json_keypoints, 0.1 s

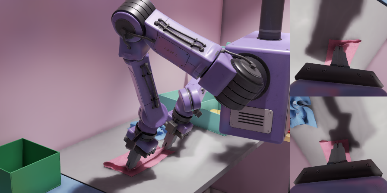R 383 -80 31, 40 -9 -91, -90 17 -41, 3. L 422 115 29, 39 -10 -92, 90 -16 40, 1. Base. Camera -162 1193 625, 43 -86 -29, -89 -45 2
{"right": {"points": [334.8, -69.7, 140.3, 392.7, -82.2, 35.3, 372.3, -78.4, 26.1]}, "left": {"points": [375.0, 127.0, 139.3, 431.4, 113.7, 33.7, 412.2, 117.3, 25.1]}, "base": [0.0, 0.0, 0.000]}

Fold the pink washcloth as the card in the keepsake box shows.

{"right": {"points": [330.7, -68.6, 134.2, 390.2, -81.9, 30.1, 368.7, -77.9, 20.1]}, "left": {"points": [371.6, 126.5, 133.8, 429.2, 113.2, 29.0, 411.4, 116.6, 20.6]}}
